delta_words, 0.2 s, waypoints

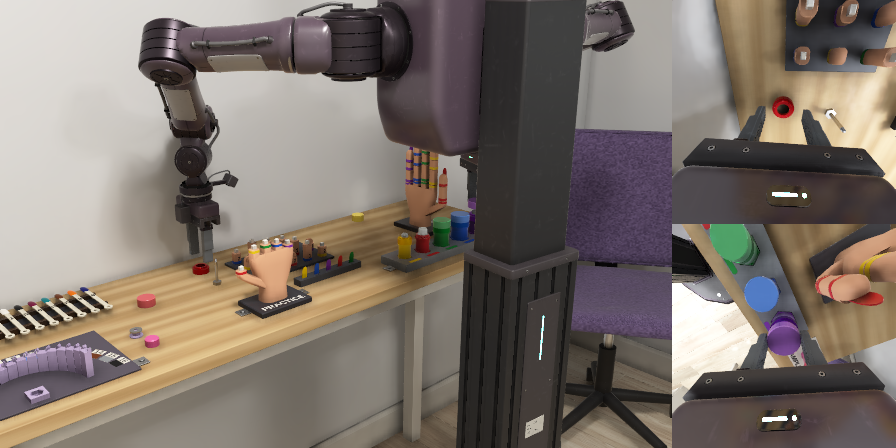R 331 507 1699, 0 100 0, -33 0 94, 47. L -296 559 1504, 0 100 0, 60 0 -80, 52. Base. Camera 1364, 0 31 95, 100 1 0

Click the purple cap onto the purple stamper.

R down 3 close 10 L down 3 B500500500
